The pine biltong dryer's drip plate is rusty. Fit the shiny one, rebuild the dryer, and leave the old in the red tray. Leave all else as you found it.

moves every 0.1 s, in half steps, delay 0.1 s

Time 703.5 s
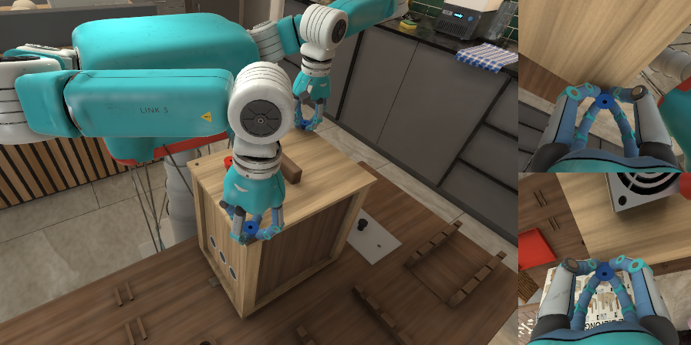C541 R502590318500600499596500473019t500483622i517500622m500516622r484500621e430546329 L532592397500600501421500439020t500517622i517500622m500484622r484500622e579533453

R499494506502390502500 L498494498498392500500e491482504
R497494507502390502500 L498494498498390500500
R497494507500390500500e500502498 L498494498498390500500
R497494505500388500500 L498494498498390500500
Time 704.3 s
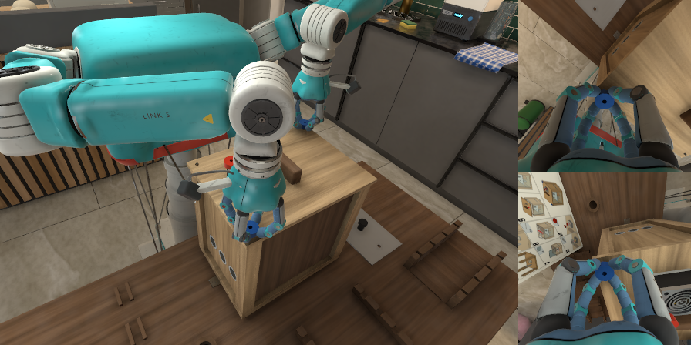C541 R502590319500600500519500598019t500483622i517500622m500516622r484500621e431550328 L532592397500600501567501425020t500517622i517500623m500483622r484500622e575526454

R498494502502390502500m500480489 L498494500498392500500
R498494502500388500500 L498494500500390500500
R498494502500390500500 L498494500500390500500e486480503
R498498502500390502500 L498496500500392500500t500487493i479501488m500517491r519501489
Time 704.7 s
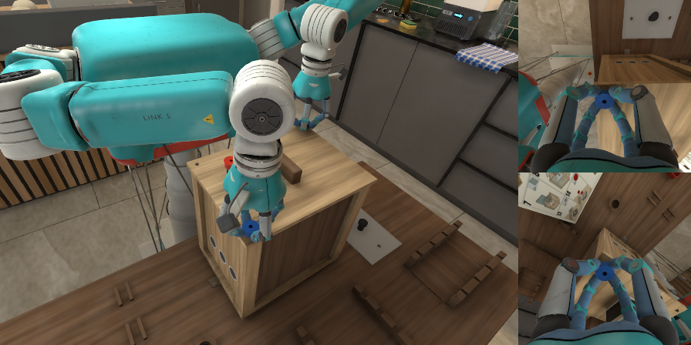C541 R502590319500600500441500581019t500483622i517500622m500516622r485500621e431551328 L532591397500600500600500498020t500517622i517500623m500484622r484500622e572522456

R498498502500398502500e500502500 L498496500500398500500t500485492i477501486m500519489r521501487
R498494502500436500500 L498494500500436500500i477501486r521501487
R498490502 L496492501500478500500i477501486r521501488
R500492502500496500500t500513493i481499490m500483491r516499492 Li477501486r521501488
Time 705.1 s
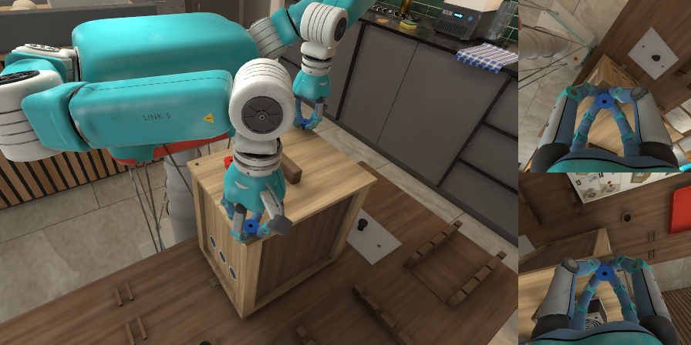C541 R502589319500600500410500543019t500483622i517500622m500516622r485500621e431551328 L532591397500600500589500545020t500517622i517500623m500484622r484500622e571519456

Rt500510495i485499492m500487494r513499494 L498494500
Ri484499492r513499494
Ri484499492r513499494
Ri484499492m500486493r513499494
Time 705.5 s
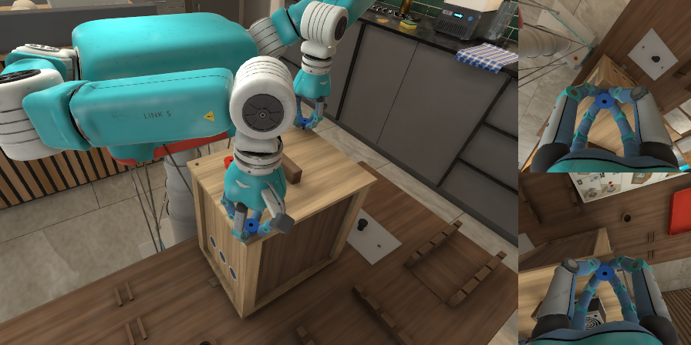C541 R502589319500600500410500543020t500483622i518500623m500516622r484500622e431551328 L532591397500600500589500546020t500517622i517500623m500484622r484500622e571519456

Ri484499492r513499494
Ri484499492r513499493
hold
R498494500 L498494502
R498482500 L498482502
R498468502 L498468502
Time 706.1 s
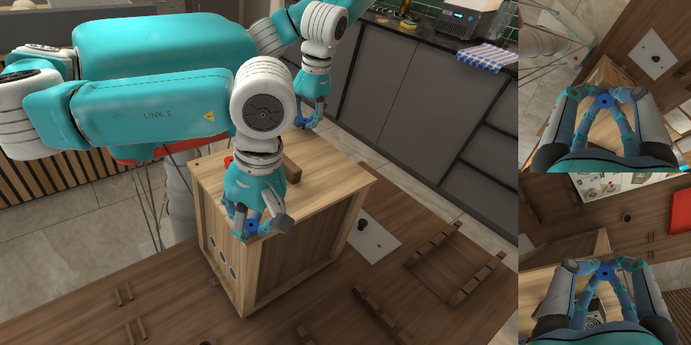C541 R502589319500600500410500543020t500483622i518500623m500516622r484500622e431551328 L532590397500600500589500546020t500517622i517500623m500484622r484500622e571519456

R498462502 L498464502t500490495i484501491m500512495r514501493
R500466502 L498466502i484501491r514501493
R500478502 L498478502i483501491r514501493
R498490502 Li483501491r515501493
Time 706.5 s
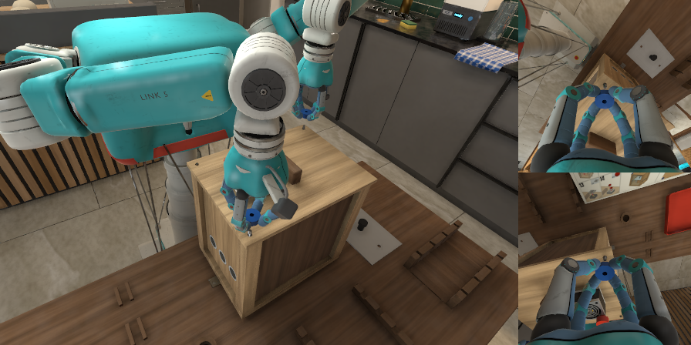C541 R502582319500600500410500543020t500483622i518500623m500516622r484500622e433547330 L532583397500600500589500545021t500517622i518500622m500483622r484500622e570518458

Li483501491m500513494r515501493
Li483501491r515501492
Li483501491r515501492
Li483501491r515501492
Li483501491r515501492
Li483501491r515502492
L500498500500502500500i483501491r515502493
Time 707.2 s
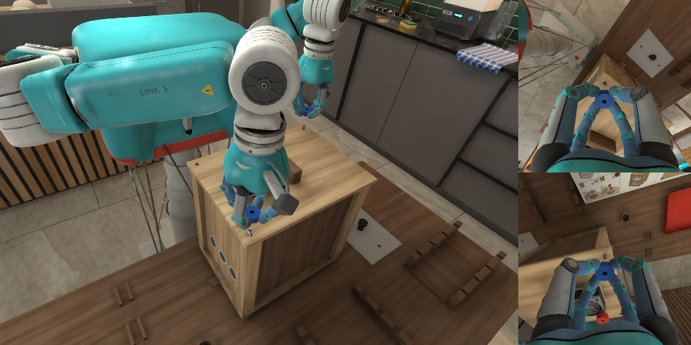C541 R502582319500600500410500543020t500483622i518500623m500516622r484500622e433547330 L532583397500600500589500545021t500517622i518500622m500483622r484500622e570518458

L500498490500512500500i483501491r515502493
L502500477500524500500i483501491r515502493
L502500471500532500500i483501491r515502492
L502500467498536500500i483502491r515502492
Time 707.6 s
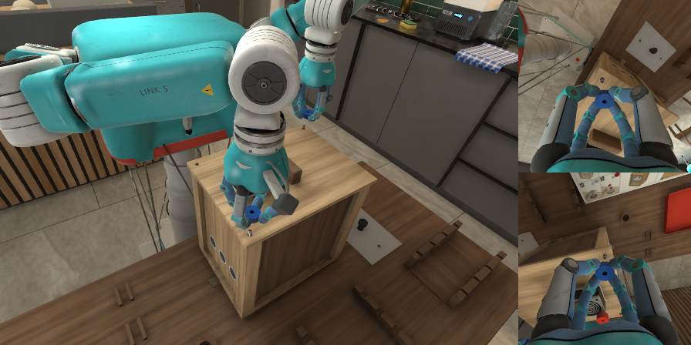C541 R502582319500600500410500543020t500483622i518500623m500516622r484500622e433547330 L532583394500600501594500534021t500517622i518500622m500483622r484500623e570518456

L502500467498538500500i483502491r515502492
L502502467500538500500i483502491r515502492e494504471
L504502467500538500500i483502491r515502492
L504500467498538500500i483502491r515502492
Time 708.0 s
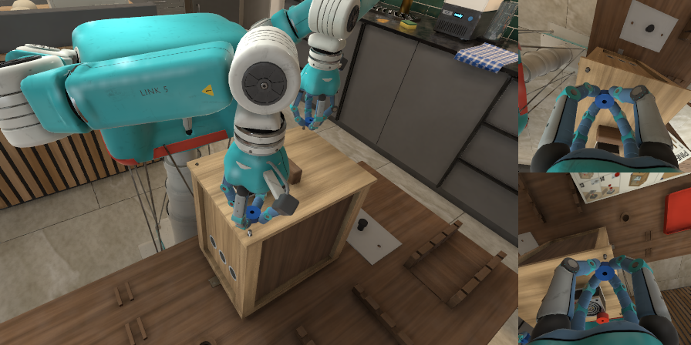C541 R502582319500600500410500543020t500483622i518500623m500516622r484500622e433547330 L533584385500600500600500502021t500517622i518500622m500483622r484500622e569520448

L502502467498538498500i483502491r515502492
L502508467500536498500i483502491r515502493
L501520471500530500500i483502491r515502493
L502528479500524500500i483502491r515502492
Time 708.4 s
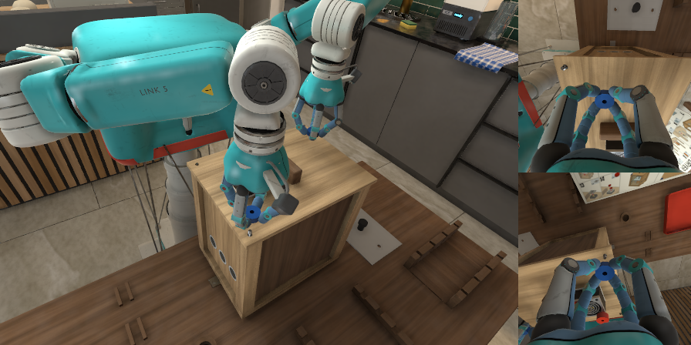C541 R502581319500600500410500543020t500483622i518500623m500516622r484500622e433547330 L534586378500600500598500478021t500517622i518500622m500483622r484500622e569522442

L502530489498514500500i483502491m499513494r515502492
L499526496498506500500i483502491m499513494r515502492
L498516500i483502491m499513494r515502492
Li483502491m499513494r515502492
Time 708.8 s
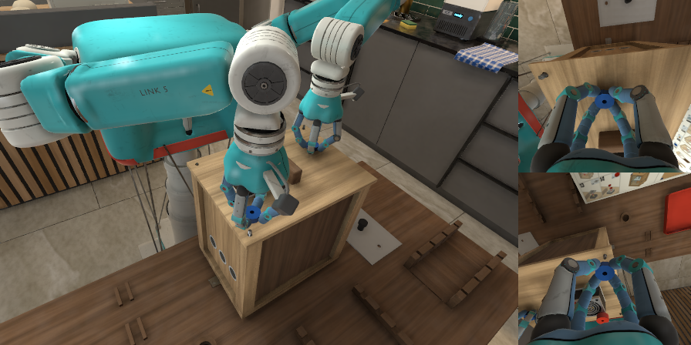C541 R502581319500600500410500543020t500483622i518500623m500516622r484500622e433547330 L534593376500600500595500469021t500517622i518500622m500483622r484500622e570526438

Lt500489494i482502490m499514493r516502492
Lt500487494i480502489m499516492r518502491
R496498501 Lt500490495i484501492m500513494r515501493
R479498498500502500500 L500498502t500496499i494500498m500505499r505500498
R456498494500504500500 Lt500501500i501500500m500499500r499500500
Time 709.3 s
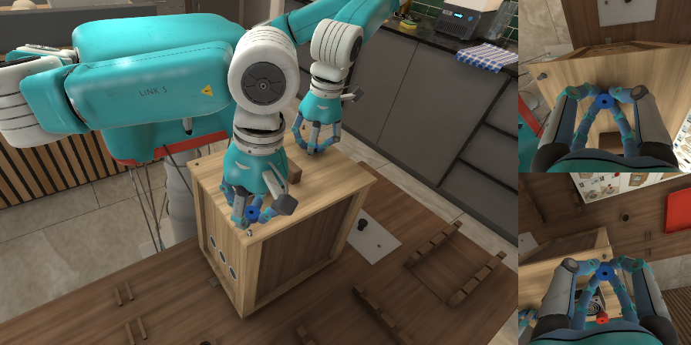C541 R500582319500600500410500543020t500483622i518500623m500516622r484500622e431547328 L534593376500600499595500469021t500518622i518500623m500483622r483500623e570526438

R431496489500506500500e428496465 Lt500502500i502500500m500498500r498500500
R412498489500506500500 L498494502t500503500i503500500m500497500r497500500
R400506489502508500500t500512494i483499491r514499493 L498476502t500504500i504500500m500496500r496500500
R400516491502508500500i483499491r514499493 L503456504500502500500t500508500i508500500m500492500r491500500
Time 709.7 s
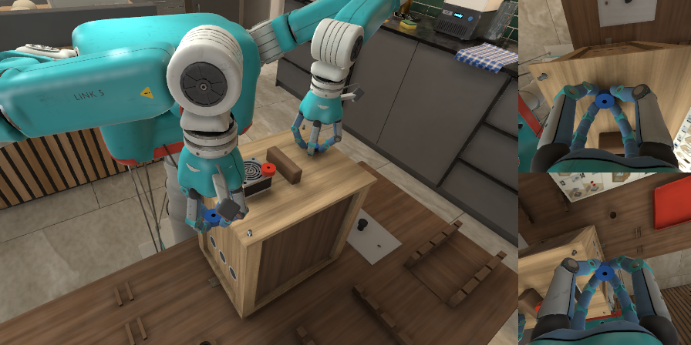C541 R485582316500600500412500547020t500483622i518500623m500516622r484500622e418547323 L534592376500600500595500469027t500520623i520500623m500481623r481500623e570526438

R412538499500508500500t500513492i480499489m500483491r516499491 L528454509500514500500m500492500
R428562508500508502500t500512494i483499491m500486493r514499493 L556462516500526500500
R454580515500508502500t500511495i484499492m500487494r513499494 L573478520500532500500
R473592518500508500500i484499492r513499494e464540491 L580490523500536498500
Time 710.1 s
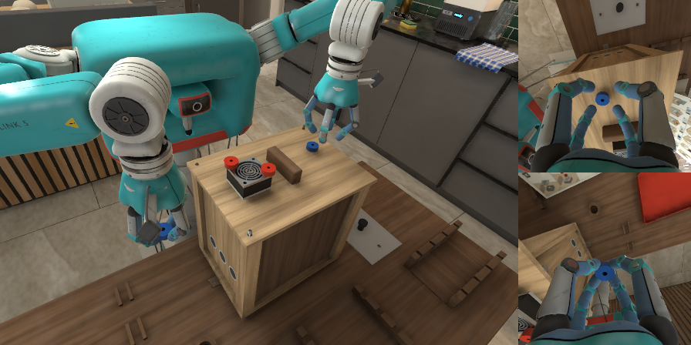C541 R467595317500600500415500553020t500483622i518500623m500516622r484500622e396555316 L544584378499600500589500454042t500528623i528500623m500473623r473500623e573526446

R484596521502506500500i484499492r513499494e476542492 L582494523500538498500
R489596525502506500500t500511494i484499492r513499493e489544494 L582496523500538500500
R490596524500506500500i484499492r513499493 L580500521500538500500
R488598523500506500500i484499492r513499493 L575508520500538498500
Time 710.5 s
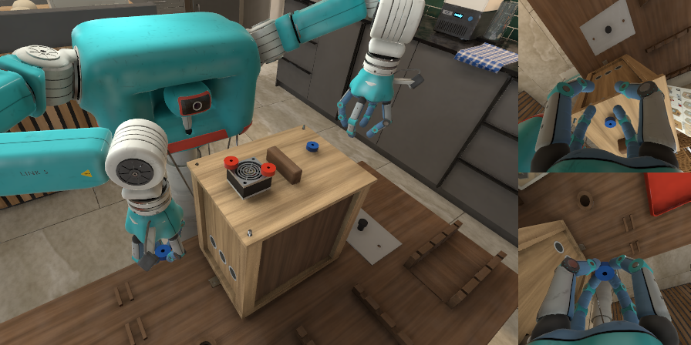C541 R464617321500600500418500557020t500483622i518500623m500516623r484500622e392565315 L562584383499600500572500430042t500528623i528500623m500472623r472500623e578531454

R488596523500506500500i484499491r513499493 L568516515500538498500r499500500e510516522
R489598525500506500500i484499492r513499494 L560526513500538498500
R490596524500506500500i484499492r513499494 L553540508500538498500
R490594522500506500500i484499492r513499494 L546554505500538500500
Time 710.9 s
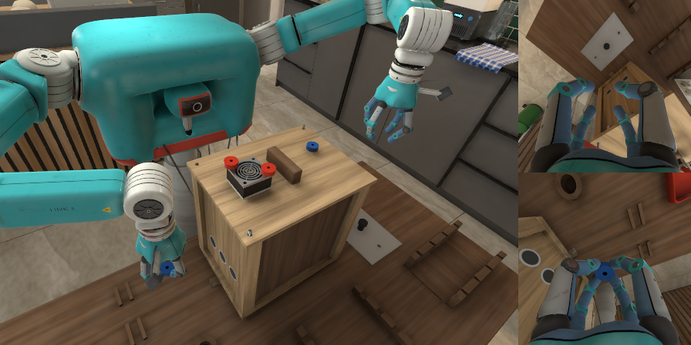C541 R463636325500600500421500561020t500483622i518500622m500516623r484500622e391574315 L575588385500600500552500415042t500528623i528500623m500472623r472500623e580534458

R488594523500506498500i484499492r513499493 L533568502500538500500
R490588520500506498500 L524580497500538498500
R492570514500504500500 L515594493500538498500
R496550509500502500500 L510602490500538500500
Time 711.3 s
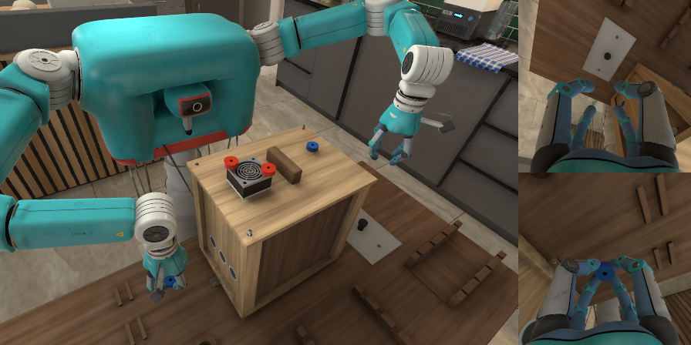C541 R461658330500600500424500564020t500483622i518500622m500516623r484500622e391588317 L582608384500600500522500402042t500528623i528500623m500472623r472500623e584543457

R499534504 L508606488500538500500e509538474
R498524502 L506606489498536500500
R498512500 L506606489498536500500
L506604491500534498500
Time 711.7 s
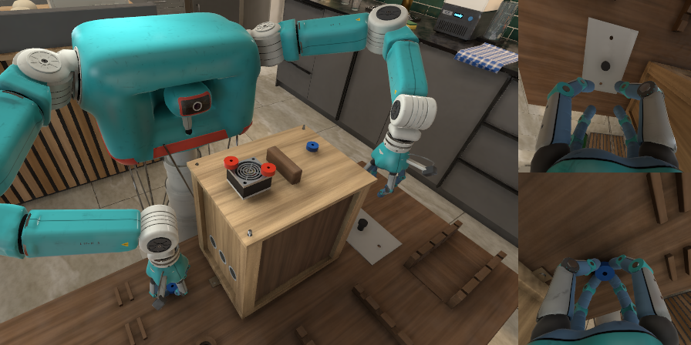C541 R460664330500600500424500565020t500483622i518500622m500516623r485500621e391591317 L584632382499600500494500400042t500528623i528500623m500472623r472500623e585553450

Rt500512493i481499490m500484492r515499492 L504596491500526498500
Rt500514493i479499489m500482491r517499491 L503584493498516500500
Rt500515491i477499486m500480489r519499489 L502566498498508500500
Ri477499486r519499489 L500546502
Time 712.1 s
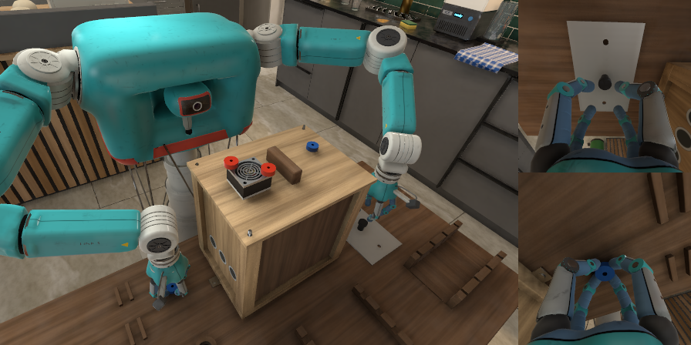C541 R460664330500600500424500565019t500483622i517500622m500516622r485500621e391591317 L585651380500600500480500402042t500528623i528500623m500472623r472500623e586563445

Ri477499486r519499489 L498522502
Ri478499487r519499489 L500504500
hold
hold
hold
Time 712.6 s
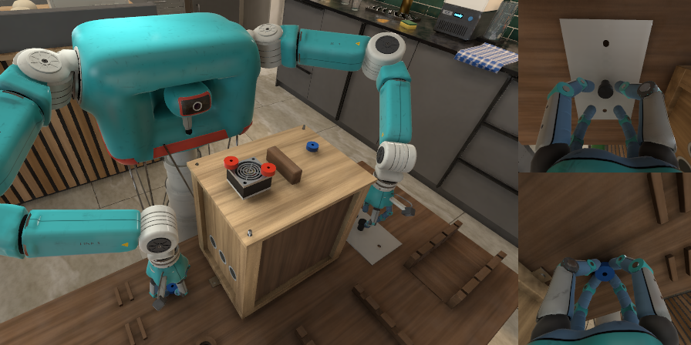C541 R460664330500600500424500565019t500483621i517500622m500516622r485500621e391591317 L585654380500600500480500402042t500528623i528500623m500472623r472500623e586565444

R498504500
R498506500
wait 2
L500510500
L498522500500502500500
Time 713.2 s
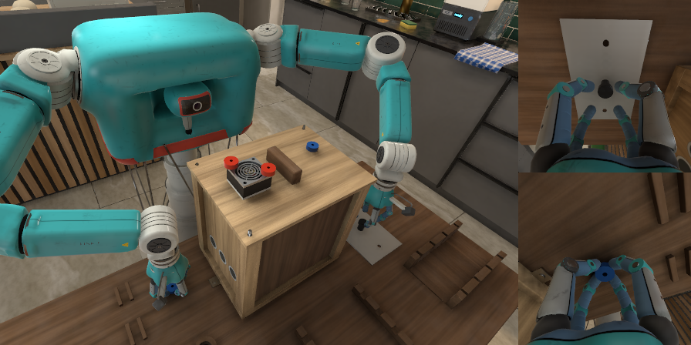C541 R460664330500600500424500565019t500483621i517500622m500516622r485500621e391591318 L585654380500600500480500402042t500528623i528500623m500472623r472500623e586565444

L498532500e497516486
L500534500e497516482
Re504498499 L498528498
L498520498
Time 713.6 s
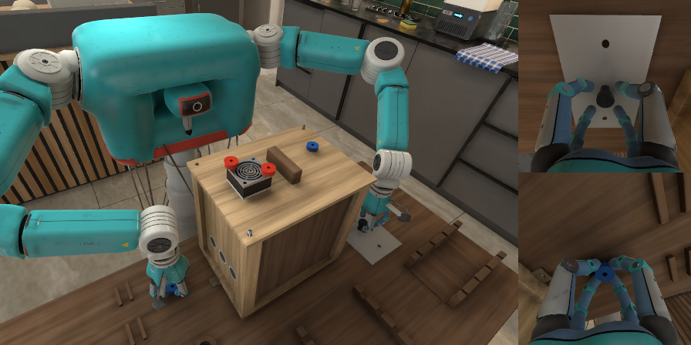C541 R460664330500600500424500565019t500483621i517500622m500516622r485500621e391591317 L584661380500600500479500402042t500528623i528500623m500472623r472500623e585568442

L500510500
hold
hold
hold
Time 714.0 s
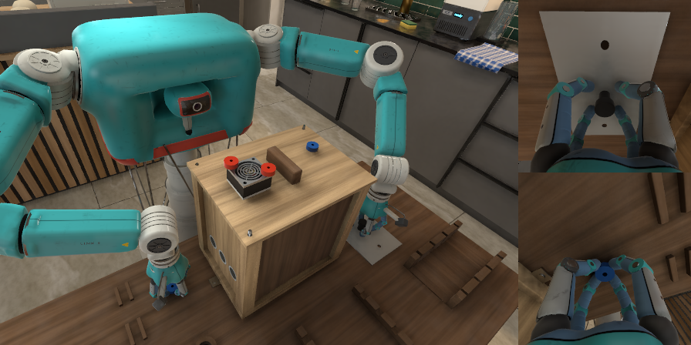C541 R460664330500600500424500565019t500483621i517500622m500516622r485500621e392590317 L584664380500600500479500402042t500528623i528500623m500472623r472500623e585570441

Lt500493500i492500500m500507500r508500500
Lt500489500i489500500m500511500r511500500
Lt500489500i489500500m500511500r511500500
Lt500489500i488500500m500511500r512500500
Lt500498499i495500498m500504498r505500498
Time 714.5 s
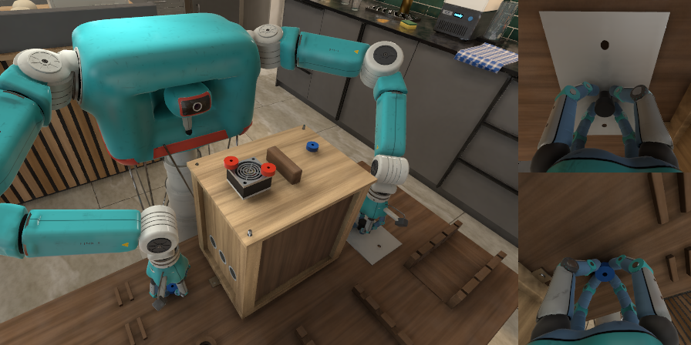C541 R460664330500600500424500565019t500483621i517500622m500516622r485500621e392590317 L584664380500600500479500402022t500517623i518500623m500482623r481500623e585570441

Lt500489494i483500491m500517491r517500491
Lt500499500i497500499m500503499r503500499
Lt500489496i484500492m500516493r517500492
Lt500481489i472500481m500527482r528500481
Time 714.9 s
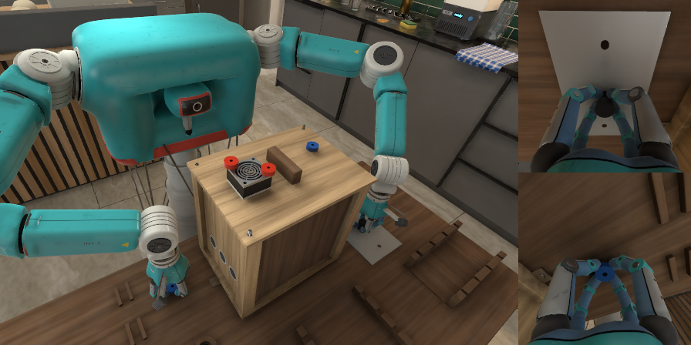C541 R460664330500600500424500565019t500483621i517500622m500516622r485500621e392590317 L584664380500600500479500402015t500513622i513500622m500486622r485500622e585570441

Lt500482489i474500482m500526483r527500482
L500490500i475500483
L500472500
L500460500t500482488i474500481m500526482r527500481
L498458500t500483489i475500483m500525483r526500482
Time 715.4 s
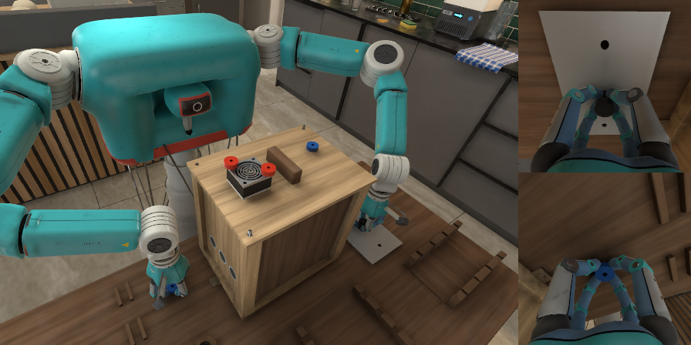C541 R460664330500600500424500565019t500483621i517500622m500516622r485500621e392590317 L584661380500600500479500402012t500512622i512500622m500487622r487500622e585567442

L500466500t500481487i472500480m500528480r529500479
Lt500479485i469500476m500530477r531500476
Lt500477483i467500473m500533473r534500472
L498496500
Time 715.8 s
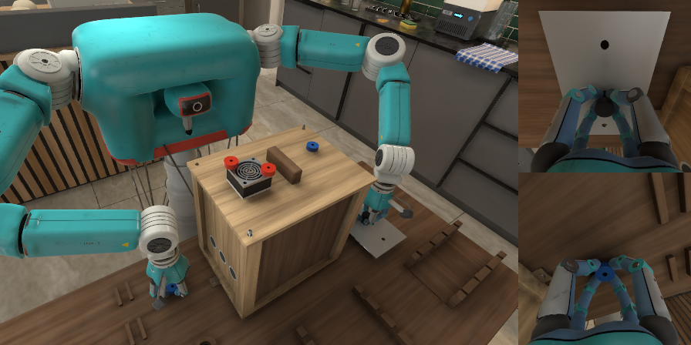C541 R460664330500600500424500565019t500483621i517500622m500516622r485500621e392590317 L584656380500600500479500402011t500512622i512500622m500487622r487500622e585565443

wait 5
L500496500
hold
L500496498
hold
hold
